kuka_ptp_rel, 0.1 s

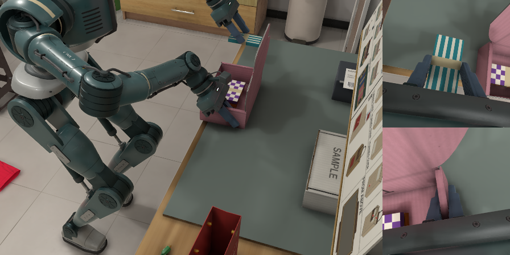R joints 89 32 -106 106 -140 68 -90, 558 -98 31, 68 1 -73, 1 -100 -1, 9. L joints 91 59 -91 126 53 -76 73, 492 217 117, 64 1 -77, 1 -100 0, 51. Torso joints 301. Base. Camera 754 -1030 851, -25 70 -67, 94 33 0

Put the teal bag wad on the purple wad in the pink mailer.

R: GRIP(4.4)
L: PTP_REL {A1 -0.22, A2 0.55, A3 0.36, A4 -1.38, A5 4.58, A6 5.40, A7 -10.41}
L: GRIP(41.7)
